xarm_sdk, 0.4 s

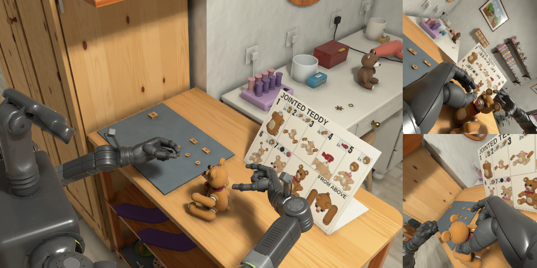R 586 -43 183, -52 82 -24, 85 53 -1, 58, tips 15 -2 125, 15 96 126, 6 44 74, -10 41 65, -22 40 59. L 464 161 176, 52 -85 1, -85 -52 -1, 4, tips 15 -37 125, 23 -57 125, 6 -56 125, -10 -41 66, -22 -40 60. Base. Camera 27 -764 1028, 40 69 -61, 86 -51 -1
right.set_servo_cartesian([586.2, -43.0, 182.8, -176.6, -76.0, 119.0])
right.set_gripper_position(511)
right.move_thumb(14.9, -2.5, 124.6)
right.move_index(14.9, 96.5, 125.5)
right.move_middle(6.4, 43.9, 74.1)
right.move_ring(-9.6, 40.5, 65.5)
right.move_little(-21.8, 39.9, 58.6)
left.set_servo_cartesian([463.7, 160.6, 176.3, -51.4, -89.0, 173.0])
left.set_gripper_position(35)
left.move_thumb(15.2, -37.4, 124.9)
left.move_index(23.3, -56.5, 125.3)
left.move_middle(6.4, -56.1, 124.6)
left.move_ring(-10.2, -40.5, 66.1)
left.move_little(-21.7, -39.6, 59.6)
base.move(0.0, 0.0, 0.0)

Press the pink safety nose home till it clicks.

right.set_servo_cartesian([589.0, -48.5, 189.5, -176.4, -75.9, 118.9])
right.set_gripper_position(515)
right.move_thumb(14.8, -2.2, 124.5)
right.move_index(14.6, 97.0, 126.0)
right.move_middle(6.4, 44.0, 73.5)
right.move_ring(-9.6, 40.5, 65.6)
right.move_little(-20.8, 38.9, 59.6)
left.set_servo_cartesian([463.2, 161.1, 176.7, -50.0, -89.0, 171.5])
left.set_gripper_position(50)
left.move_thumb(15.2, -34.4, 124.4)
left.move_index(23.3, -59.1, 125.3)
left.move_middle(6.4, -59.1, 124.6)
left.move_ring(-10.2, -40.6, 65.4)
left.move_little(-21.5, -39.6, 59.6)
